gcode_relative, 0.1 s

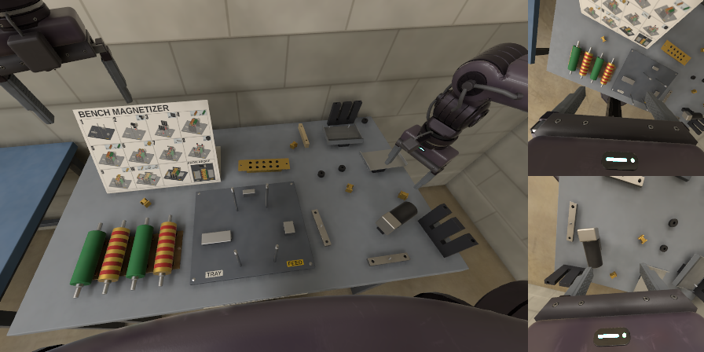R 437 -433 1040, 0 0 -100, 91 41 0, 86. L 468 246 1292, 0 0 -100, 35 -94 0, 110. Base. Camera 129 -9 1512, 58 -7 -81, -12 -99 0

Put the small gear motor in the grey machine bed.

T1 G91 G1 X-14.8 Y-2.5 Z-13.7 A0.0 B0.0 C0.0 S72.0
